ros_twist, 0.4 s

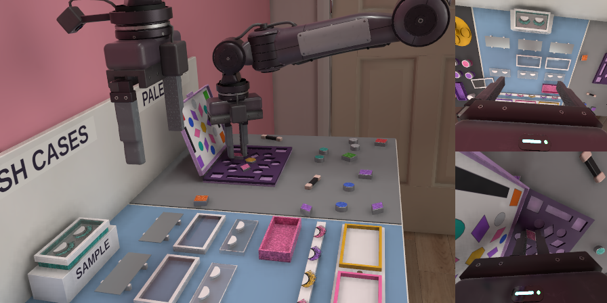R 500 -233 24, 0 0 -100, -88 -48 0, 18. L 469 201 208, 0 0 -100, 0 -100 0, 110. Base. Camera 212 715 391, 29 -89 -35, -96 -29 -7

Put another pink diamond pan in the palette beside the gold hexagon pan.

right_twist: {linear: {x: 0.000, y: 0.000, z: -0.006}, angular: {x: 0.00, y: 0.00, z: 0.00}}
right_gripper: {position: 0.033}
left_twist: {linear: {x: 0.000, y: 0.000, z: 0.000}, angular: {x: 0.00, y: 0.00, z: 0.00}}
left_gripper: {position: 0.110}
cmd_vel: {linear: {x: 0.000, y: 0.000}, angular: {z: 0.000}}
